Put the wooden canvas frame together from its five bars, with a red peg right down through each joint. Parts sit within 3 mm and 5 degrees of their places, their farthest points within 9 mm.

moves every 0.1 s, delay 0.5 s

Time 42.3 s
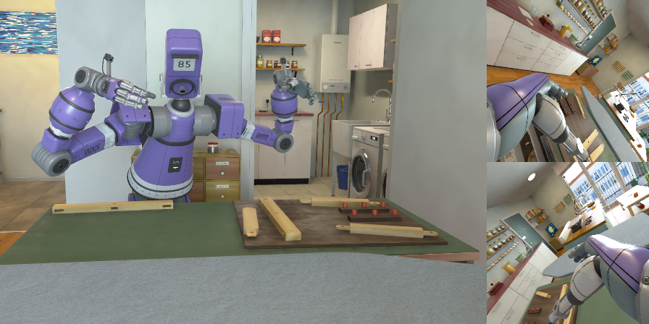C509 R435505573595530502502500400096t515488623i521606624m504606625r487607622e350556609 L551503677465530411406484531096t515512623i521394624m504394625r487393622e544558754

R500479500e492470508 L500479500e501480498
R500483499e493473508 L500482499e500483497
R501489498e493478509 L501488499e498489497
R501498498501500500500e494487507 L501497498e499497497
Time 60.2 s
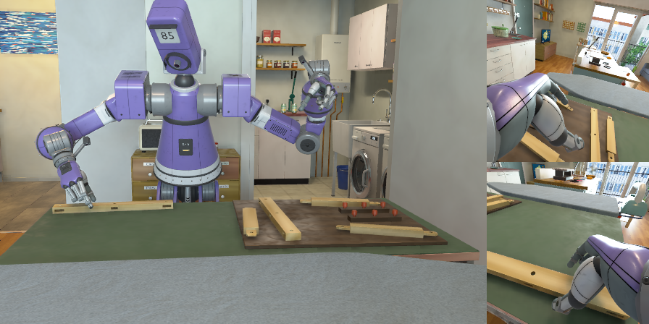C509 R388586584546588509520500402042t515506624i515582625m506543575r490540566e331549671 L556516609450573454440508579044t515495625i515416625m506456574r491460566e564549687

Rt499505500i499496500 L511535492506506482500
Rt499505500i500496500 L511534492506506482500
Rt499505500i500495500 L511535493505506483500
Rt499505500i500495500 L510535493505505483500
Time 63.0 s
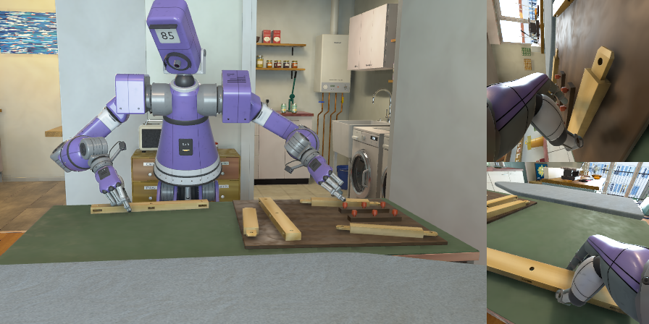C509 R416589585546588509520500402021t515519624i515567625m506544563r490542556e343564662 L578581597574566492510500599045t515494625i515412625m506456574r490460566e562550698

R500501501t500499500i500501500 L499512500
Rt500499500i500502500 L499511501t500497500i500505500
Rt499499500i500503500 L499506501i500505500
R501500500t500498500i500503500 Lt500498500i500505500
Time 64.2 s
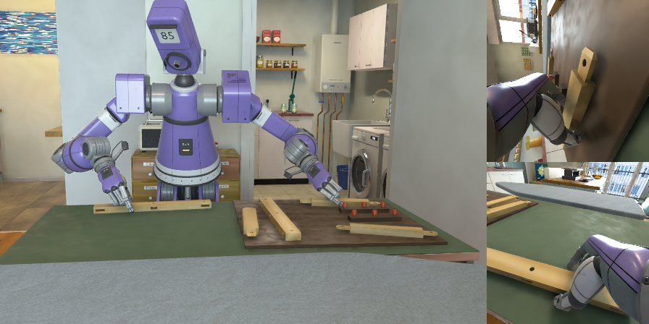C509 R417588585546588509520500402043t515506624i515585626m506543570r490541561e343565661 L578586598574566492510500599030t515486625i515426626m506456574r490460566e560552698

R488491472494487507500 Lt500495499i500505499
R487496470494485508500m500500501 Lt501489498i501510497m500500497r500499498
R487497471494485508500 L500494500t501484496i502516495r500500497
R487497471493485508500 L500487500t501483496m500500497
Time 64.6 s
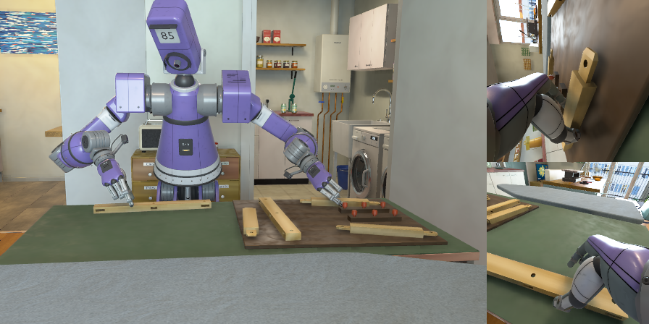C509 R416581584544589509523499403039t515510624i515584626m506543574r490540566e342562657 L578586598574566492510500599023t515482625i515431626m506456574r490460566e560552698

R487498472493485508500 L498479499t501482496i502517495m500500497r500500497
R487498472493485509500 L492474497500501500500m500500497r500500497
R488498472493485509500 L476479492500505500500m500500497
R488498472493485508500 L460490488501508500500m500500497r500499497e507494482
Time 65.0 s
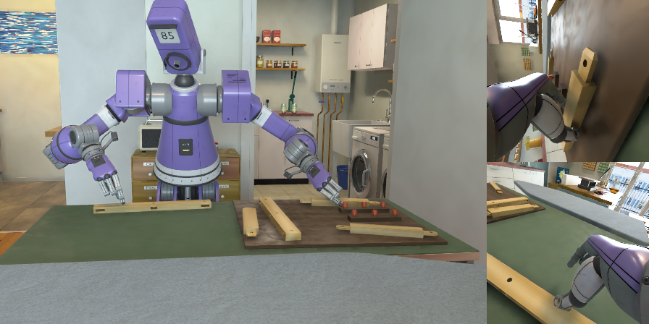C509 R410579571531595509544495410038t515511624i515584626m506543574r490540566e342557645 L578585598574566492510500599022t515481625i515433625m506456572r490459564e560552698

R488498473493485508500 L452497485500509500500e505499476
R487498473493484509500 L449499484500510500500i503517495m500500497r500499497e501506474
R488499474493485509500 L450500485500510501500e495514473
R487497472492485509500 L449500484500511501500m500500497r500499498e489521472
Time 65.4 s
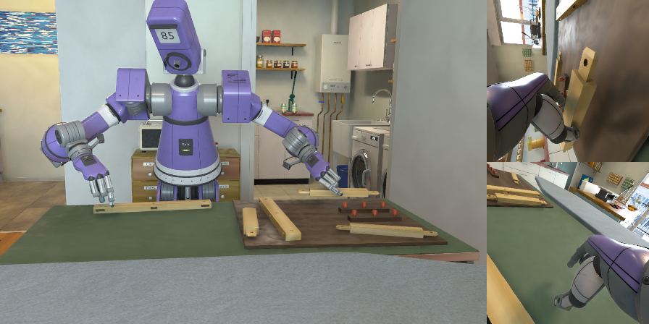C509 R404578558517598505564493423038t515511624i515584626m506543574r490540566e345554635 L572576596574567490514500599021t515480624i515433625m506456569r490460561e563549695

R488498473493485508500 L451500484500511500500
R487498472493485508500 L450500483500511500500
R487499472493485509500 L449500484500511501500
R487499472493485509500 L448500484500511501500
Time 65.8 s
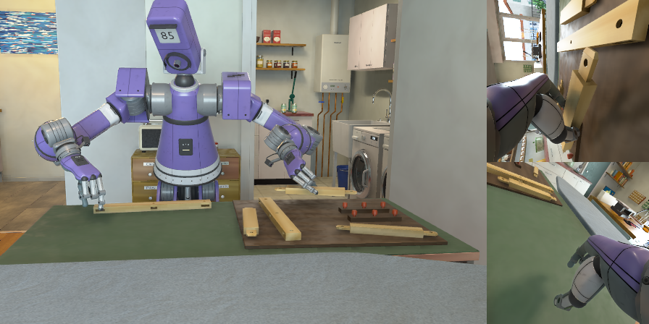C509 R398577546504600497581495441038t515511624i515584626m506543574r490540566e351550625 L551575589572566479528500596021t515480624i515433625m506456565r490459557e563551684

R486498471493485509500 L449500485500511500500
R487498473493486508500 L451500485500511500500
R490498479494489506500 L450500485500511501500
R492499485496492505500 L449500485500511501500
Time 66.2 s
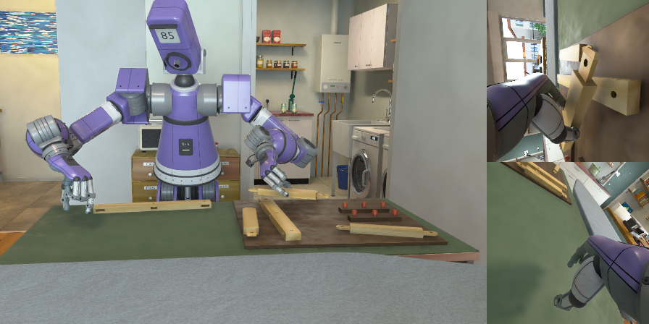C509 R393577535495599489591499458038t515511624i515584626m506543574r490540566e355546618 L532576582568566470541500591021t515480624i515433625m506456563r490458556e558559674

L450499485500511500500
R499500498 L451500485500512500500
L450500484500512500500
L451500484500511501500
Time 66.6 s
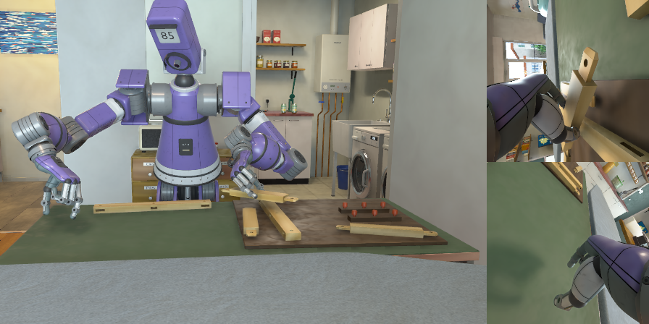C509 R387576522487596476598508480038t515511624i515584626m506543574r490540566e366536607 L506576574561567458557500582021t515480624i515433625m506456563r490458556e543570658

L451500485500511501500
L450500485499511501500
L451499485499511500500
L450499484500511500500e473494478
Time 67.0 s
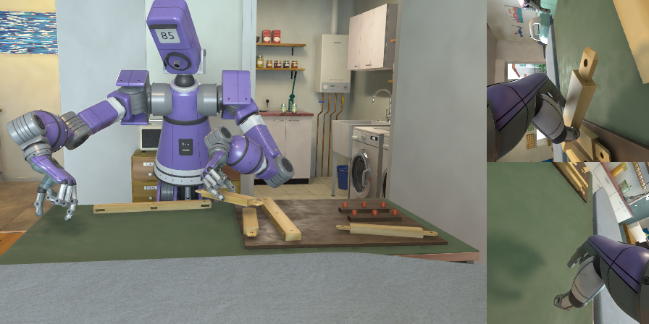C509 R386576520486596474598510483038t515511624i515584626m506543574r490540566e368534605 L484575567554566448570499571021t515480624i515433625m506456563r490458556e530574646

L451500484500511501500
L450500484500511501500
L451500485500511500500
L451500485500511500500
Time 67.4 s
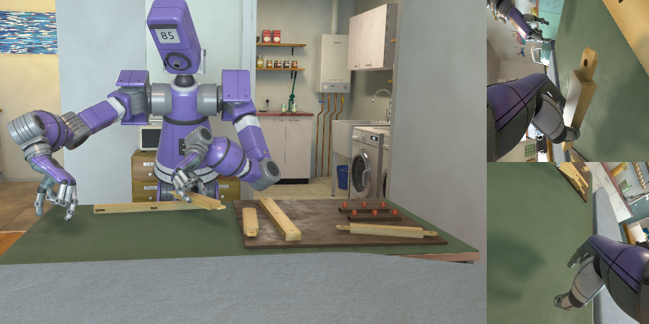C509 R386576520485596474598510483038t515511624i515584626m506543574r490540566e367534605 L465575560545566441579500561021t515480624i515433625m506456563r490458556e520574639

L451500484500511501500
L451500484500511501500e472483483
L451500484500511501500e477475478
L453502485500510501500e481468475
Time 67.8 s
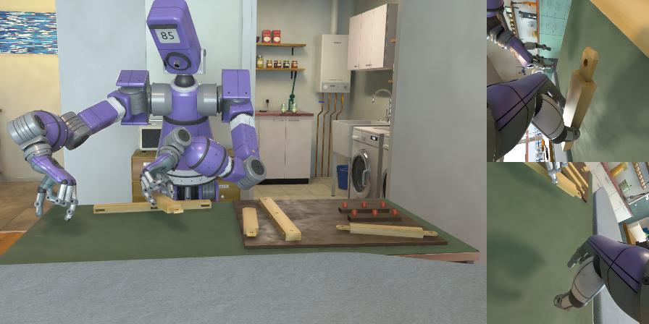C509 R386576520485596474598510483038t515511624i515584626m506543574r490540566e367534605 L442575553535566434588500547021t515480624i515433625m506456563r490458556e507571630

L461510488500508501500e485471479
L472518493500506501500e489480487
L485522497e495490494
L494522501e500496497
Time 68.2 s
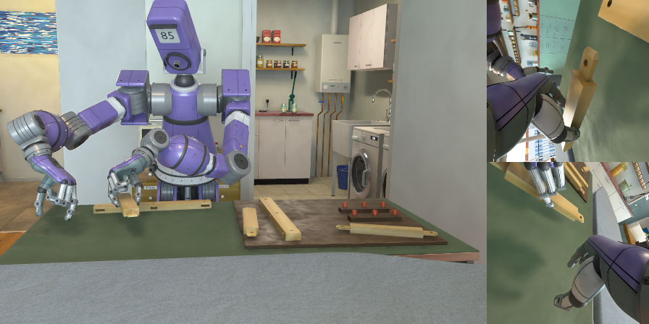C509 R386576520485596474598510483038t515511624i515584626m506543574r490540566e367534605 L418575545523566429595499530021t515480624i515433625m506456563r490458556e491562620

L499520502e502499499
L500515501500501500500e502500500
L500508501
Lt500483497m500499499r500499499
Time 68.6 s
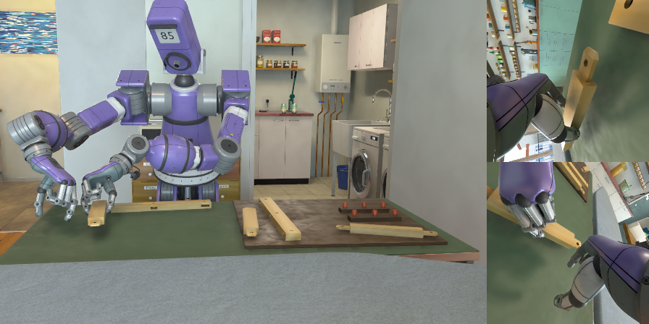C509 R386576520486596474598510483038t515511624i515584626m506543574r490540566e367534605 L404581541517566427598500522021t515480624i515433625m506456563r490458556e486554614

hold
hold
L499501505501500501500
L497501509501501501500e504498499
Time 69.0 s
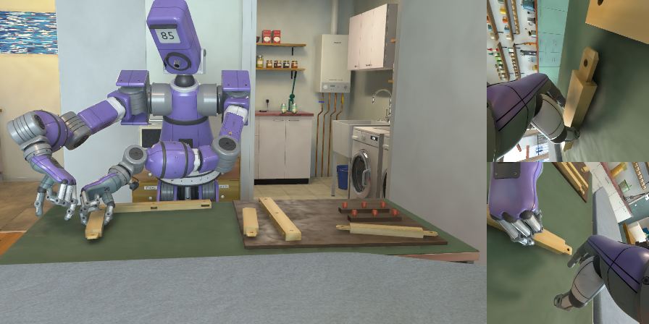C509 R386576520486596474598510483038t515511624i515584626m506543574r490540566e367534605 L403588542516566427598500521021t515480624i515433625m506456563r490458556e486553614

L496501510e504496497
L497501509501501501500e503496497
L498501507e503497498
L499501506e502497498
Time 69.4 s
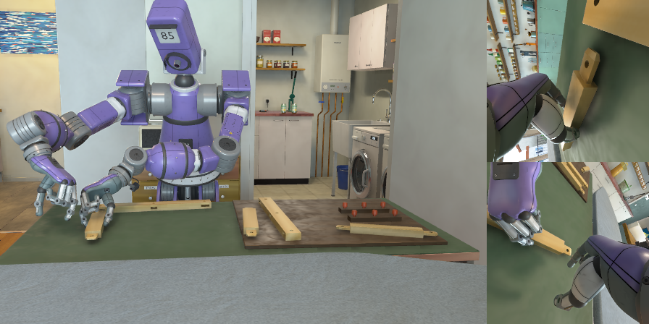C509 R386576520486596474598510483038t515511624i515584626m506543574r490540566e367534605 L403589543515567427598500521022t514481624i515433625m506455562r490457555e486553614

Le501498498
L500501501
hold
hold
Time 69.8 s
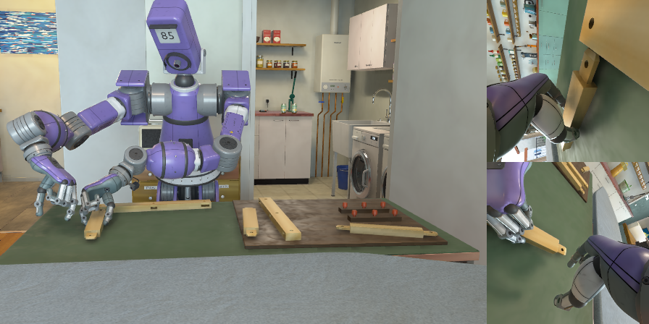C509 R386576520486596474598510483038t515511624i515584626m506543574r490540566e367534605 L402589546514568428598501520022t514481624i515433625m506455562r490457555e488552613

L500501501t501491499i501509498
L500501502t500501500i500501500e501496497
Li500499500e501493496
Lt500501500i500498500
L500500500t500502500i500498500
L499499501t500503500i500498500
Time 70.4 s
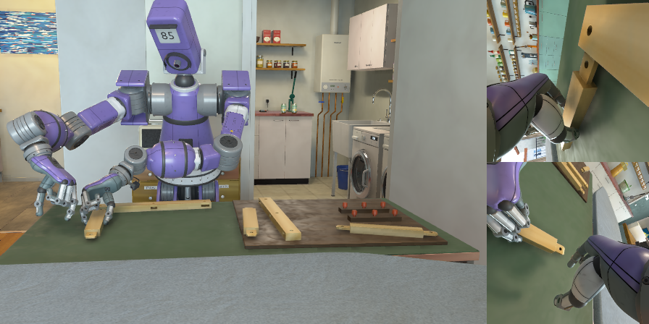C509 R386576520486596474598510483038t515511624i515584626m506543574r490540566e367534605 L402589547514568428598501520022t514481624i515433625m506455562r490457555e488551612

L499496503t501507500i500490500m500501504r500502504
L499492507t502511500i501485500m500502507r500503506
L499486516502500500500t502513500i501484500m500502508r500502508e505491494
R501500500 L498481528505500501500t501507500m500500506e507483490
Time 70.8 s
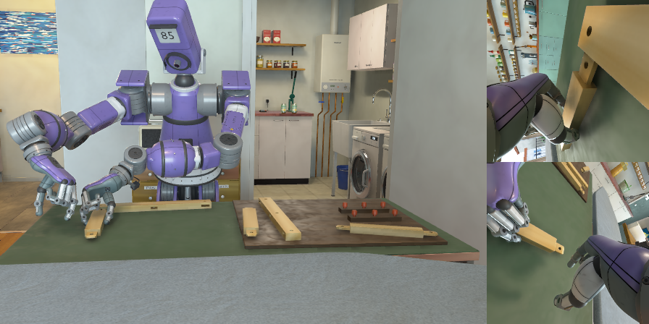C509 R386576520486596474598510483038t515511624i515584626m506543574r490540566e367534605 L402589548514568428598501520025t513483624i515431626m506455562r490457555e489549611

R505502501 L500484540510499502500t500502500m500499505r500500504e509487493
R512505503 L502491549515498502500e508497498
R522509506 L503494551516498503500m500500502r500500502e506504502
R528512508 L503495552517498503500e505507503
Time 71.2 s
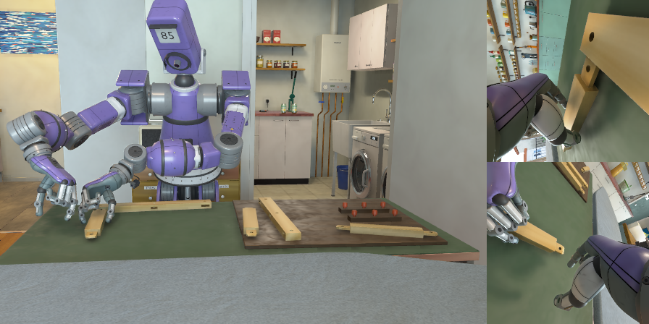C509 R386576520486596474598510483038t515511624i515584626m506543574r490540566e367534605 L401587550514568428598501520039t514492625i515418626m506457568r490459560e490548610

R524515508 L502495550516498503500e502507504
R515517506 L502498545514498502500e500508504
R507513504 L500506532510499501500
R502510503 L499515516
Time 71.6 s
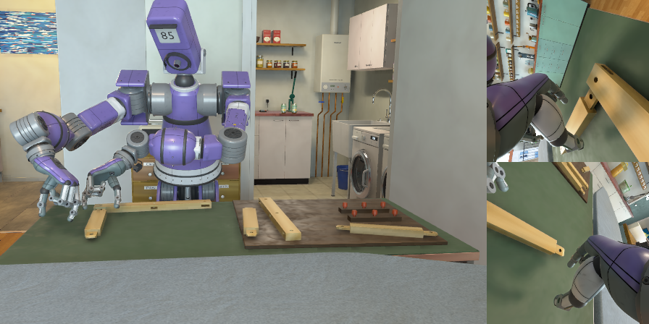C509 R388577520486596474598510483038t515511624i515584626m506543574r490540566e367536605 L401582566512577438598501521047t515496625i515411626m506456573r490460565e493545609

L500515504
R499503501 L501514497
R498504503 L501508494
R498505506501500501500 L501503495
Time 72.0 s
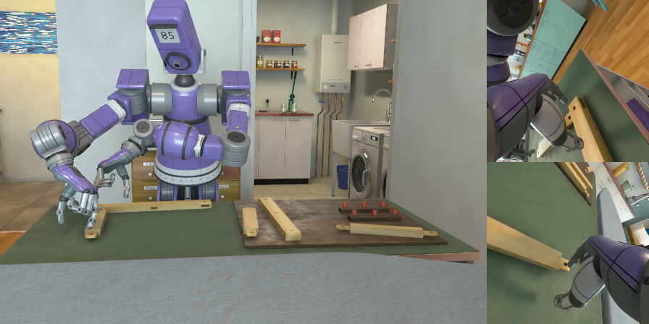C509 R398584524485596474598511483038t515511624i515584626m506543574r490540566e368543608 L402581590510590459597500524047t515496625i515411626m506457574r490459566e494549611

R497506508502500501500 L501500496500499500500
R496509509i502499500 L502500495i499499500
R496511509502500501500i503498500 L503501494500498500500
R495513509503500502500 L504501493i498500499
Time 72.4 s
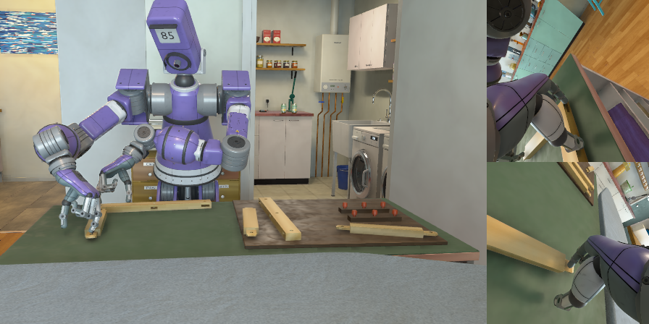C509 R399585524486595474598510483037t515511624i514583625m506543574r490540566e368543609 L402586592510591460597500524047t515496625i515411626m506457574r490459566e495552612

R495514510i504496501 L504501491500497500500t500499500
R495515510504499503500i505493501 L504501491t500491500i498509500m500500498r500500498
R496515508i506490501 L504501491499497499500t500483499i498517500m500500497r500500497
Ri506488502 L503501491t500488500i498512500m500500497
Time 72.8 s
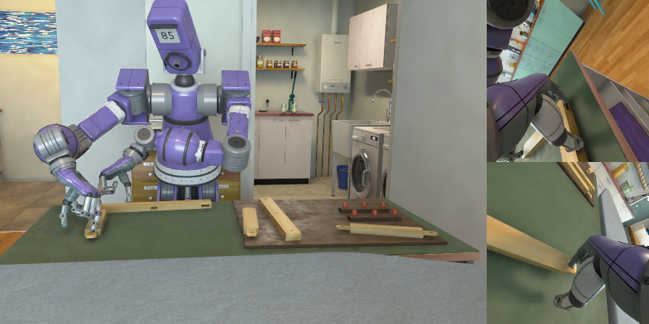C509 R398585527487596474598509483038t515511624i512585625m506543574r490540566e365545611 L403587591510591461597500524047t515496625i517410626m506457574r490459566e496552612

Ri506487502 Lt499498500i498503500m500500497r500500497
Ri507486502 L502501494t499505500i498494500m500500497r500500497
Ri507485501 Lt499507500i498491500m500500497
Ri508484501 Lt499506500i498491500m500500497r500499498
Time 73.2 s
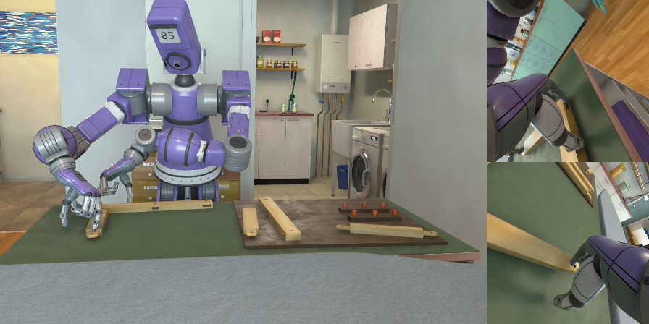C509 R397586529488596474598508482041t515511624i512590624m506543574r490540566e363546613 L404587589511592461596500526041t516491625i517414626m506456573r490459565e496552612

Ri508484500 Lt499505500i497492500m500500499r500499499
Ri508483500 Lt499504500i497493500m500500501r500500501
Ri508483500 Lt499504500m500500503
Ri508483500 Li497495500r500501502
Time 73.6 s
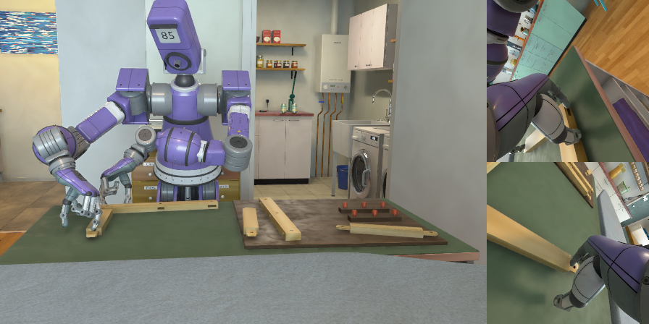C509 R397586530488596474598507482040t515510624i512589625m506543574r490540566e363547613 L404587588511591461596500527030t516485625i518424625m506456570r490459562e496552612

Ri508483500 Lm500500502r500500502
Ri508482500 Li498496500m500500502r500500502
hold
Ri508483500 Lt500501500r500500501
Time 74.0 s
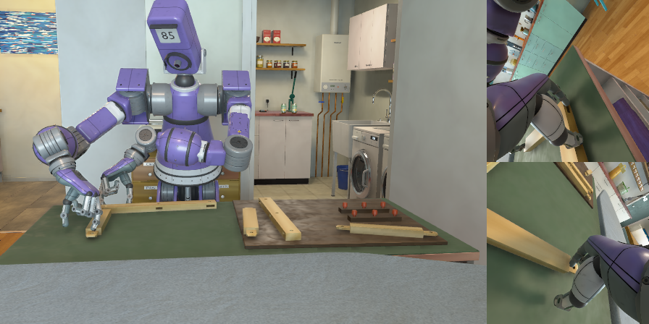C509 R398586529488596474598507482039t515511624i513587625m506543574r490540566e363547613 L405587588511591461596499527039t516491625i518418626m506456568r490459560e496552612

Lm500500501r500500501
hold
Lt499501500i496497500m500500503r500501502
Ri504493500 Li496496499m500500502
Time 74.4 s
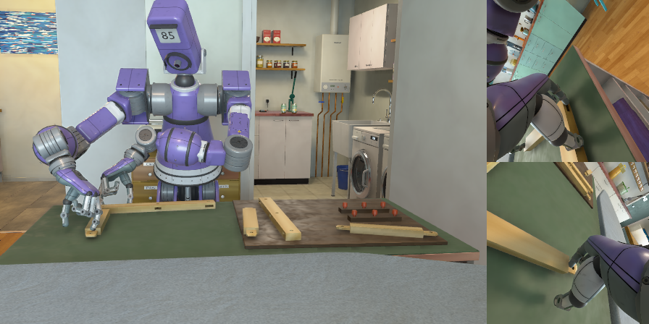C509 R398585529488596474598507482038t515511624i514585625m506543574r490540566e363547613 L405587588511591461596499527043t515494625i518415626m506456571r490459563e496552612

Ri504499501 Lt500501500i495496499
Ri504502501 Li496497499
Ri504504501
Ri504506502 Li495497500
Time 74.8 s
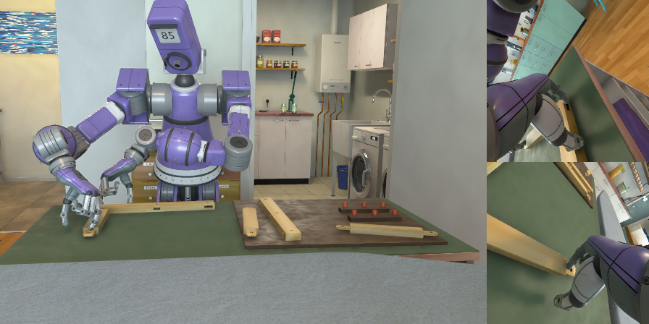C509 R397585529488596474598507482033t515511624i518574625m506543574r490540566e363546613 L404587588511591461596500527045t515495625i518413626m506457572r490459564e496552612

Ri504508502
Ri503509502 Li494498499
Ri503511502
Ri503513501 Li494499499
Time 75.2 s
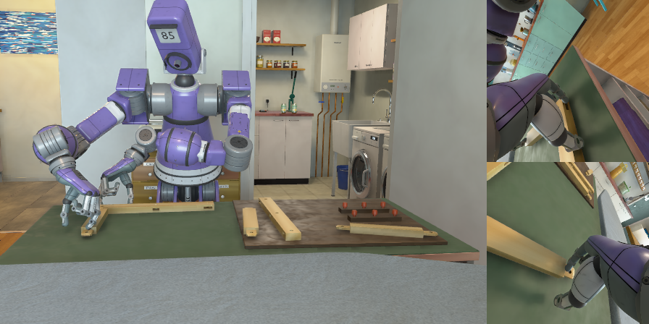C509 R397585530488596475598508482032t515511624i518572625m506543574r490540566e363546613 L405587588511591461596499527047t515495625i518411626m506457574r490460566e496552612

Ri502514501 Li495499499
Ri502515501 Li495499499
Ri502514501
R499515501t501497500i503513500 L500500496t500503500i497496499
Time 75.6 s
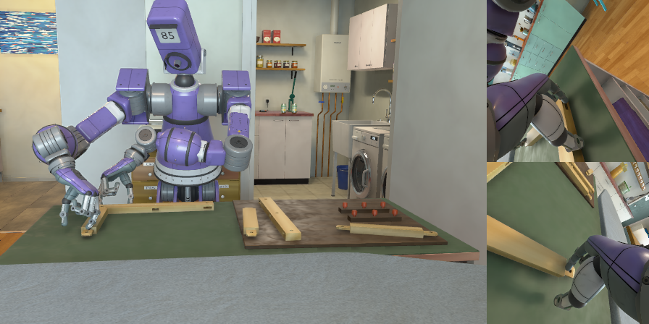C509 R397585530487596475598508482033t515511624i518574625m506543574r490540566e363546613 L404587588512591461596499527047t515495625i516410625m506457574r490460566e496552612

R500511498502500503500t500497500 L500500498
R502507495501500502500 L500500500i500496500
R502501492500500501500t500499500 L500500502501500501500
R501493490499501501500i502502500 L499499505i502500501
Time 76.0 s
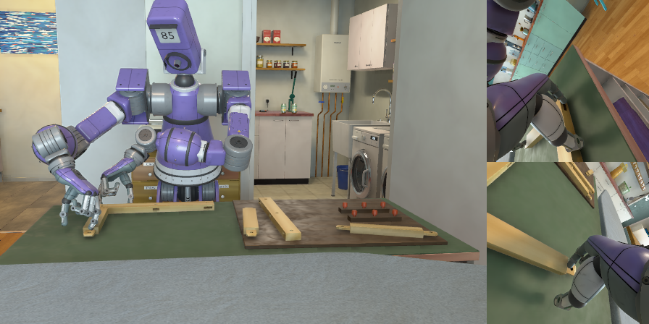C509 R397585530488596475598508482038t515511624i515584626m506543574r490540566e363546613 L405587588512591461596499527047t515495625i513410625m506457574r490460566e496552612

R500482490i501499500 L498497509500501500500i503502501
R490478488i497494500 L498488510
R475484484500501502500i497493500 L499477506498501500500
R470491485501502502500i497494500 L499474492495501499500i501501500
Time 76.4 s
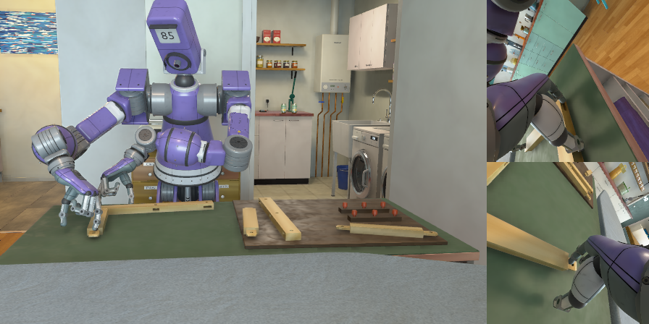C509 R397585528489596475598507482045t515508624i518593625m506543574r490540566e364546612 L405587588512591461596500528052t515498625i512406625m506457574r490460566e497552612

R478495489501501502500 L499480474492503498500e499481490
R487497494 L500489459490504498500e502482491
R495499497 L500496450489504498500e503487494
L500501449489504498500e501491496
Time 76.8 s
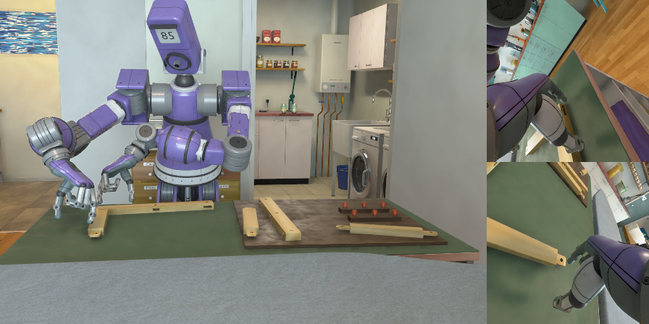C509 R394578523487596474598508481044t515508624i517590625m506543574r490540566e366542609 L404583591511591461596500527051t515498625i515407626m506457574r490460566e496552612

L499505450488504498500e499493497
L499509457487504498500
L500513468487504498500
L500516478488504498500
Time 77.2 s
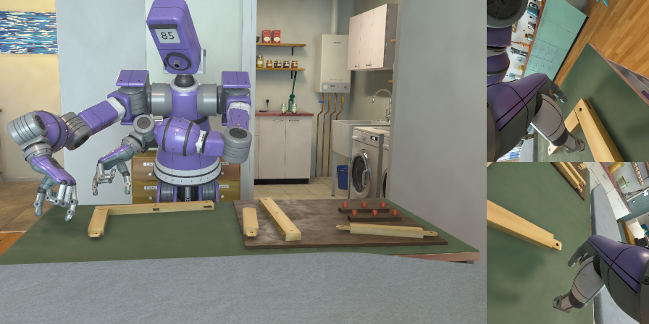C509 R386576519485596475597510480042t515508624i515586625m506543574r490540566e368535605 L404576578511585449597500522051t515498625i515408625m506457574r490460566e496545608

L500514487491503499500
L500510493494502499500
hold
L500502501499501500500
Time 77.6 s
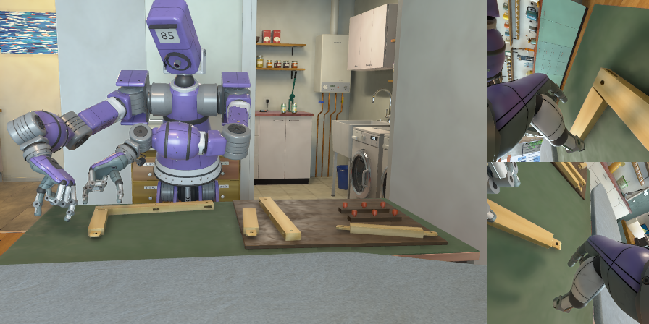C509 R386576519485596475597510480042t515508624i515586625m506543574r490540566e368534605 L404578556511573432599500516051t515498625i515408625m506457574r490460566e495542607

hold
L500500500
L499502499500499500500t500496500i500505500
L499505499500498500500
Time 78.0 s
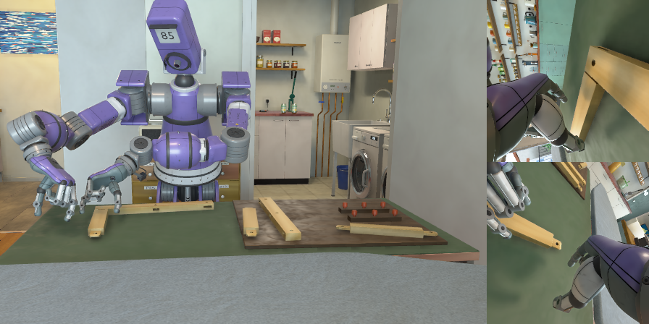C509 R386576519485596475597510480042t515508624i515586625m506543574r490540566e368534605 L404582552510566425599500513051t515498625i515408625m506457574r490460566e495544608

L499509498500496500500i500505500
L499512498500495500500t500497500i500505500
L499512498500496500500t500497500i500505500
L499510498500496500500t500497500i500505500
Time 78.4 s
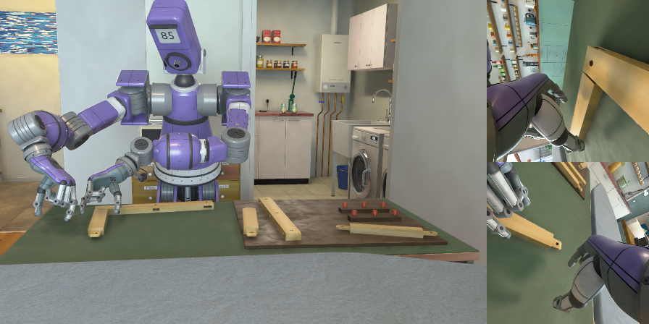C509 R386576519485596475597510480042t515508624i515586625m506543574r490540566e368534605 L404582552509565425599500512051t515498625i515408625m506457574r490460566e495545609

L499507499t500497500i500505500
Lt500497500i500505500
Lt500497500i500505500
Lt500497500i500505500
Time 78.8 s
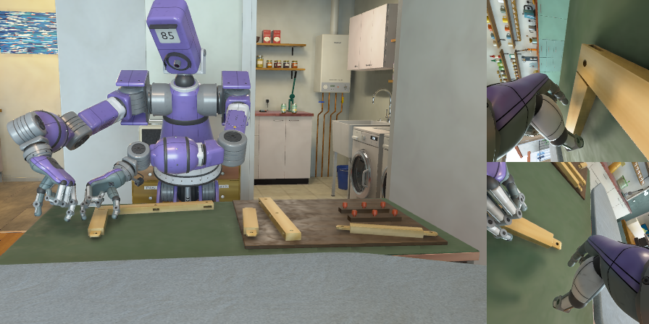C509 R386576519485596475597510480042t515508624i515586625m506543574r490540566e368534605 L403587551514565426598500518042t515493625i515416625m506457574r490460566e492548610

Lt500496500i500505500
Lt500496500i500505500
Lt500496500i500505500
Lt500496500i500505500
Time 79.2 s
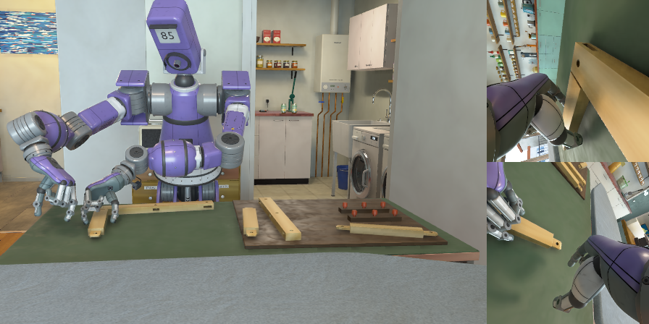C509 R386576519485596475597510480042t515508624i515586625m506543574r490540566e368534605 L403589550516565426598500521036t515490625i515422626m506457574r490460566e490549611

Lt500495500i500505500
Lt500495500i500506500
Lt500498500i500501500
Lt501484497i502516495m500500499r500499499
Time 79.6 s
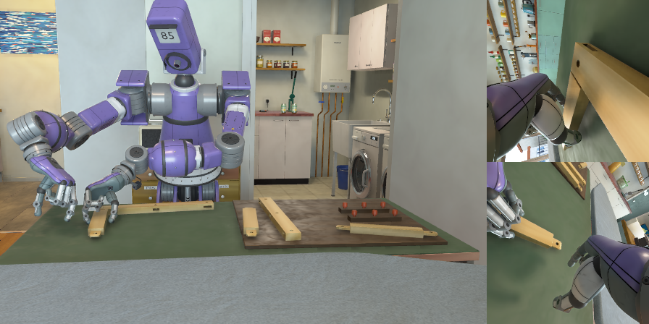C509 R386576519485596475597510480042t515508624i515586625m506543574r490540566e368534605 L403589550516565426598500521029t515486625i516428626m506457574r490460566e491549611

Lt503468490i505530487m500500497r500500497
Lt504456483i507540479
Lt504457483i508539480m500500497r500500497
L500500500t504457483i508540480m500500497r500500497
Li508540479m500500497
